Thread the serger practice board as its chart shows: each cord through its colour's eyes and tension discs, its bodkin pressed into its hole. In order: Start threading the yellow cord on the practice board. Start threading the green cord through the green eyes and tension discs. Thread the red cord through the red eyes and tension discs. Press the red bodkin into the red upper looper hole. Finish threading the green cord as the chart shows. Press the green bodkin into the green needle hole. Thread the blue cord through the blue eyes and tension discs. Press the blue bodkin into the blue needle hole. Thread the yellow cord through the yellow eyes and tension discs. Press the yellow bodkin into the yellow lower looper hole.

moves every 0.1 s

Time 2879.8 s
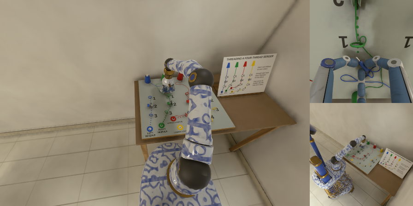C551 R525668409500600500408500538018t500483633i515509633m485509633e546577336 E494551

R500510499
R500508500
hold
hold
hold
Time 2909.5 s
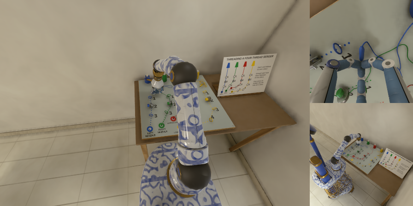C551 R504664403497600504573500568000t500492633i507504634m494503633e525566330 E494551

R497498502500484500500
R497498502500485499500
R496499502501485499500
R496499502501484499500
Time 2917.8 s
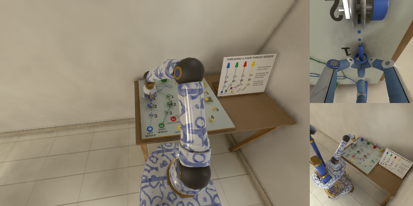C551 R490667398497595531409484538000t500492633i507503634m494503633e527559324 E494551

R500501499
hold
hold
R500500500
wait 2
R500500499501500500500e502500499
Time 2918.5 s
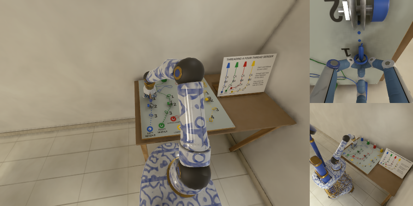C551 R490667398497595531409484538000t500492633i507503634m494503633e527559324 E494551

R500500499503500500500
R500499499504500501500
R500499498504500501500
R500499499504500500500
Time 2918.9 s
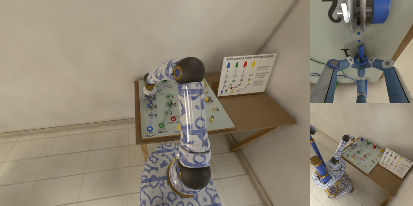C551 R490667398496593536409482537000t500492633i507503634m494503633e526557322 E494551

R500499499503500500500t500504498i495498497m504498498
hold
hold
Rm504498497
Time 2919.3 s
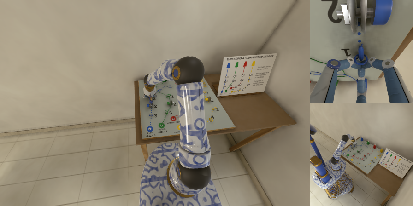C551 R490666398496592538409481537000t500492634i507503634m494504633e525556321 E494551

hold
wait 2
R500501499
R500501500501501500500
hold
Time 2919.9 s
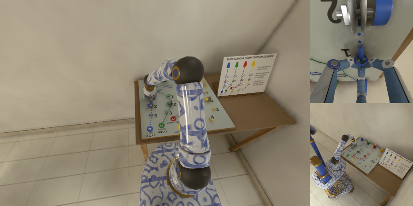C551 R490667398496592539409480537000t500492634i507504634m494504633e525556321 E494551

R500500499500500500500
hold
hold
hold
R500500500t500503498i496498497m503498498
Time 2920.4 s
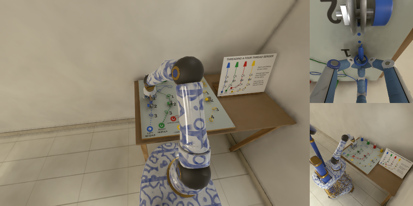C551 R490667398496592539409480537000t500492634i507504634m494504633e525556321 E494551

Rt500501499i499499499m501499499
Rt500499500i501501500m499501500
Rt500494499i505503499m495503499
Rt500492499i505504499m494503499
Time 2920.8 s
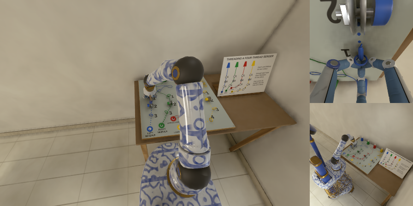C551 R490667398496592539409480537002t500491633i508504634m492505633e525556321 E494551

Rt500492499i504503499
Rt500495499
Rm499501500
hold
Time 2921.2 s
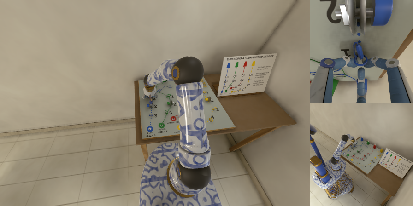C551 R490667398496592539409480537014t500483632i512507633m488507633e525556321 E494551

hold
Rt500501500
hold
Rt500502501
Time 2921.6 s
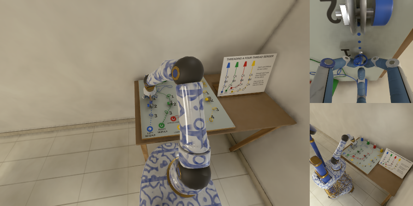C551 R490667398496592539409480537014t500484632i512507633m488507633e525556321 E494551

hold
Rt500502501
Rt500502500
hold
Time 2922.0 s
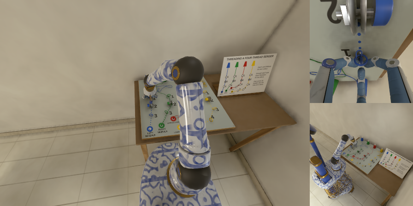C551 R491667398496592539409480537013t500485633i512507633m488507633e525556321 E494551

hold
hold
Rt500501499
hold
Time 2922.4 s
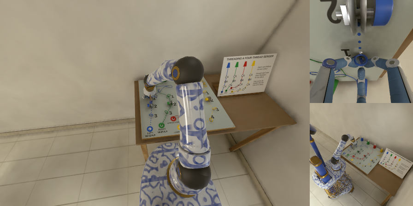C551 R490667398496592539409480537013t500486633i512507633m488507633e525556321 E494551

hold
hold
hold
hold
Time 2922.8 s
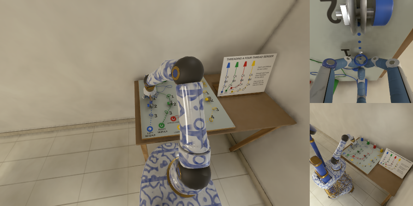C551 R490667398496592539409480537012t500486633i512507633m488507633e525556321 E494551

hold
hold
hold
hold
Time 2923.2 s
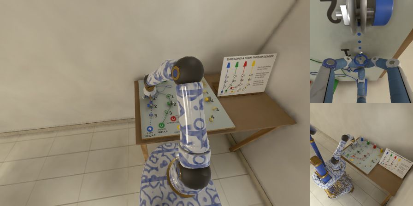C551 R490667398496592539409480537012t500486633i512507633m488507633e525556321 E494551

R499496504497500499500t500498500i501501500m499501500
R499492508493500499500t500496500i503501500m498501500
R499493510490500499500
R499495510487500499500t500498500m498501500
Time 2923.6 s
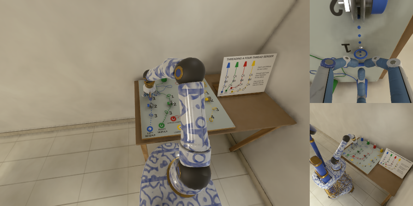C551 R490665400497595530409485539017t500483633i514508633m486508633e528559325 E494551

R499497510485500499500
R499498510485500499500
R499499510485500499500
R499500508486500498500
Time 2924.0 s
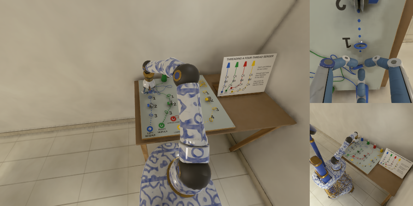C551 R490663404499600508409496541019t500482633i515508633m485509633e529571334 E494551

R500501505491500499500
hold
hold
hold
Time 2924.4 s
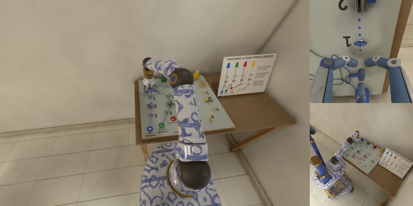C551 R489664405500600500409500541019t500482633i515508633m485509633e527577337 E494551

hold
hold
hold
hold
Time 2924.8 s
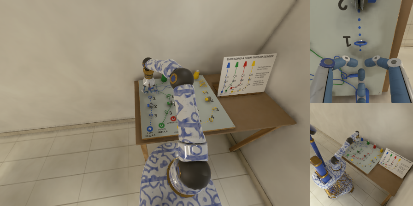C551 R490664405500600500409500541019t500482633i515508633m485509633e527577337 E494551

hold
R505503517503500500500t500501500i499500500m501500500
R510506535506500501500t500503499i496498498m503498498
R511508541507500502500t500501500i499500500m500499500
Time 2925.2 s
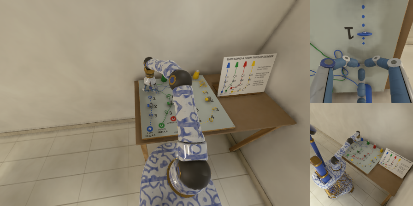C551 R492665412499600504409498541017t500483632i514508633m486508632e526582339 E494551

R510507537507500502500m500499500
R506504522
hold
hold
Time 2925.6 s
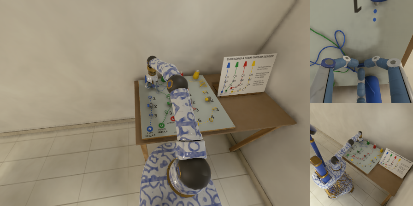C551 R494667423497600509409494541016t500484632i514508633m486507632e525590342 E494551

hold
hold
hold
hold
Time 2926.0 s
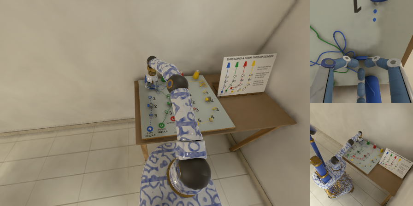C551 R494667423497600510409494541016t500484632i514508633m486507632e525589342 E494551

R500500503500508501500
R500500505500515502500
R499500506500517502500
R500500505500516501500
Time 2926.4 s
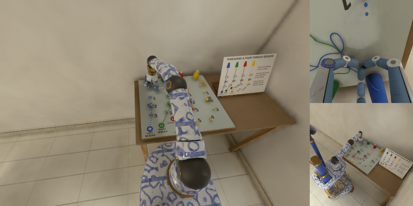C551 R494667424497599510418492556016t500484632i514508633m486507632e524591343 E494551

R500505503500510501500
R499510501
R500507500500500500500
R500502500
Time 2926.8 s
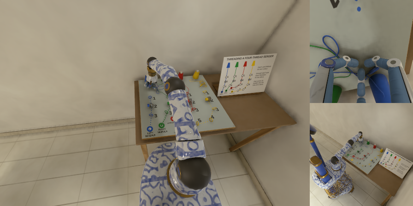C551 R494670425497599510423492563016t500484632i514508633m486507632e523594343 E494551

R500500500
hold
hold
hold
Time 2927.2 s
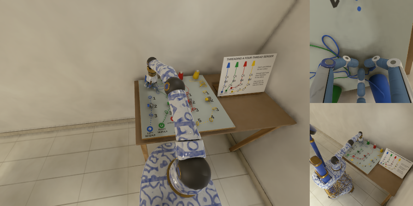C551 R494670425498599510423492563016t500484632i514508633m486507632e523594343 E494551

hold
hold
hold
hold
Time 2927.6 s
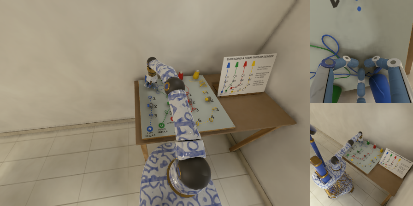C551 R494670425498599510423492563016t500484632i514508633m486507632e523594343 E494551

hold
hold
hold
hold
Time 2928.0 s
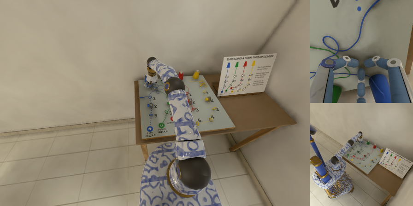C551 R494670425498599510423492563016t500484632i514508633m486507632e523594343 E494551

hold
R500499500
R500494500
R498489498499500500500
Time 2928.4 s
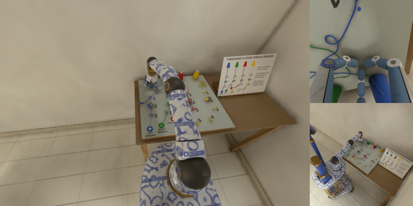C551 R494669425498599510423492563016t500484632i514508633m486507632e523593343 E494551

R490492487497500499500
R480498475495500499500
R476500470493500499500
R477500471493500498500
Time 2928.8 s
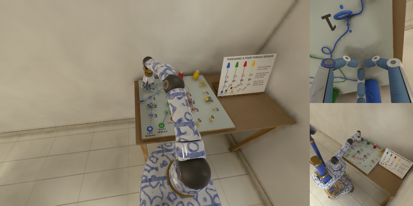C551 R487667416499600504423497563016t500484632i514508633m486507632e520588341 E494551

R486506482
R495510494
R500508499
hold
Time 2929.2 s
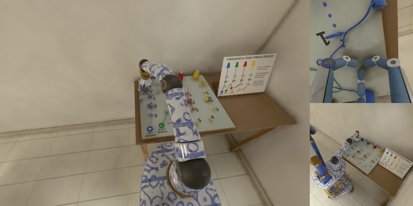C551 R483670411500600500423500563016t500484632i514508633m486507632e518588341 E494551

hold
hold
hold
hold
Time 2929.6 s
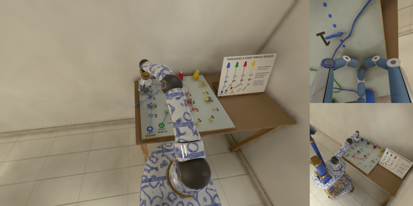C551 R483670412500600500423500563016t500484632i514508633m486507632e518588341 E494551

hold
hold
R500494500
R500489500
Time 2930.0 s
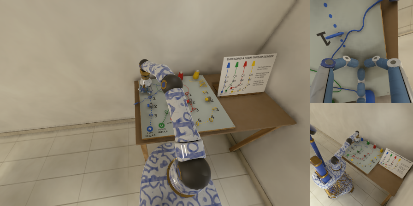C551 R483669412500600500423500563016t500484632i514508633m486507632e519587341 E494551

R500491500
R500498500
R500506500
R500510500
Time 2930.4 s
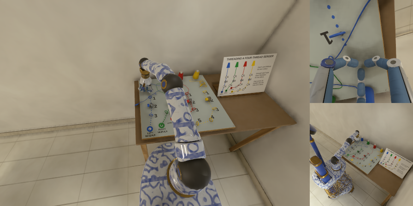C551 R483668412500600500423500563016t500484632i514508633m486507632e518587341 E494551

R500508500
hold
hold
hold
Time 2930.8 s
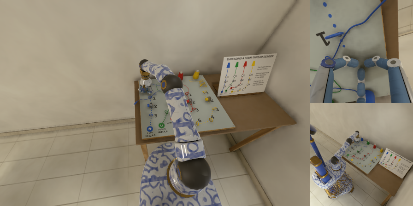C551 R483670412500600500423500563016t500484632i514508633m486507632e518588341 E494551

hold
hold
hold
R500494500
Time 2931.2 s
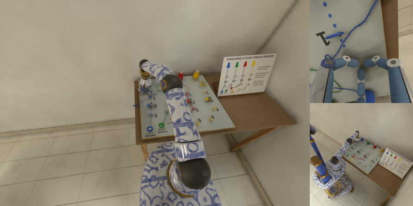C551 R483670412500600500423500563016t500484632i514508633m486507632e518588341 E494551

R500489500
R500491500
R500498500
R500506500
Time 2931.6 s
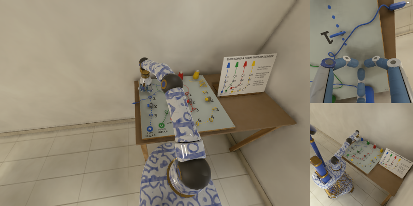C551 R483667412500600500423500563016t500484632i514508633m486507632e518587340 E494551

R500510500
R500507500e504505503
Re504503503
R500500500
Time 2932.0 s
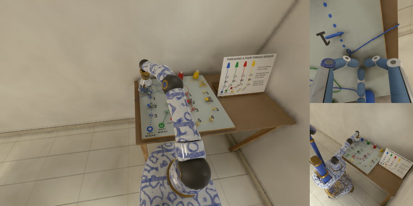C551 R483670412500600500423500563016t500484632i514508633m486507632e519589341 E494551

R500500500
hold
hold
hold
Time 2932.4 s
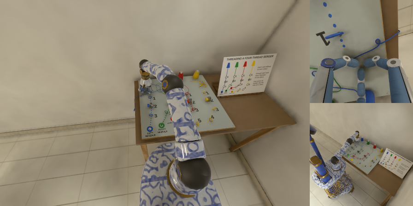C551 R483670412500600500423500563016t500484632i514508633m486507632e519588341 E494551

hold
hold
hold
hold
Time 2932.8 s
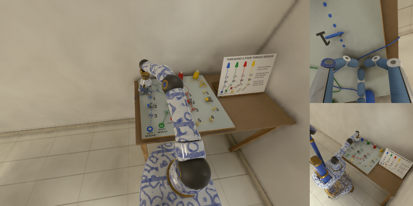C551 R483670412500600500423500563016t500484632i514508633m486507632e519588341 E494551

hold
hold
hold
hold
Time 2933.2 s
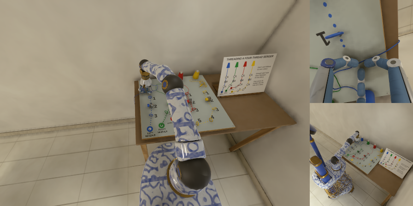C551 R483670412500600500423500563016t500484632i514508633m486507632e519588341 E494551

hold
R500494500
R500489500
R500491500
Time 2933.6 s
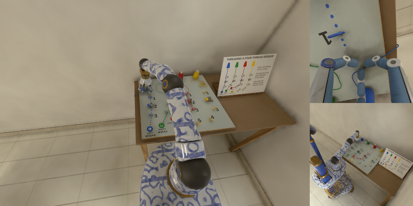C551 R483668412500600500423500563016t500484632i514508633m486507632e519587341 E494551

R500498500
R500506500
R500510500
R500508500
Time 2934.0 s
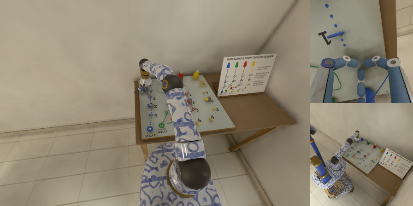C551 R483670412500600500423500563016t500484632i514508633m486507632e519588341 E494551

hold
hold
hold
hold
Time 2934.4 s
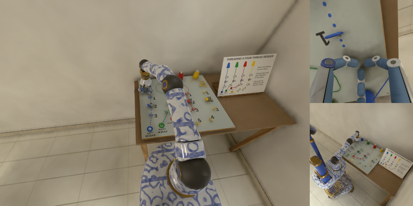C551 R483671412500600500423500563016t500484632i514508633m486507632e519589341 E494551

hold
hold
R500494500
R500489500
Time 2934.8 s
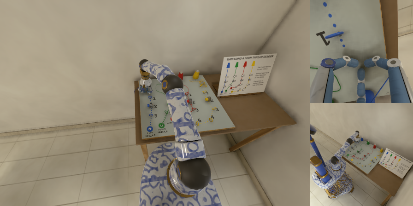C551 R483670412500600500423500563016t500484632i514508633m486507632e519588341 E494551

R500491499
R500498499
R501506500
R501510500
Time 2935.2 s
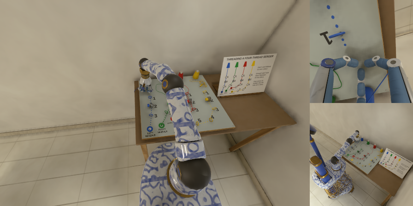C551 R483669412500600500423500563016t500484632i514508633m486507632e519588341 E494551

R500507500
hold
hold
hold
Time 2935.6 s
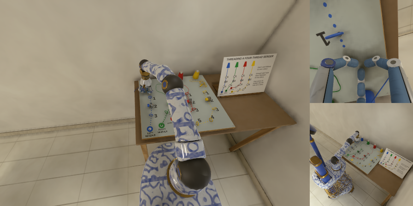C551 R483670412500600500423500563016t500484632i514508633m486507632e519588341 E494551

hold
hold
hold
R500494500
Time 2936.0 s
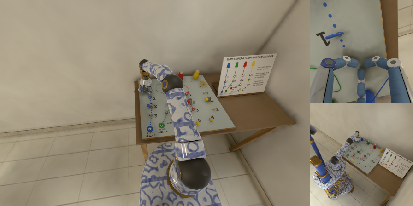C551 R483670412500600500423500563016t500484632i514508633m486507632e519588341 E494551

R500489500
R500492500
hold
R500506500
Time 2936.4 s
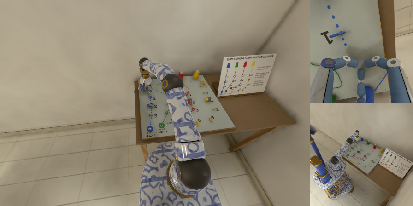C551 R483667412500600500423500563016t500484632i514508633m486507632e519587341 E494551

R500510500
R500507500
R500502500
hold
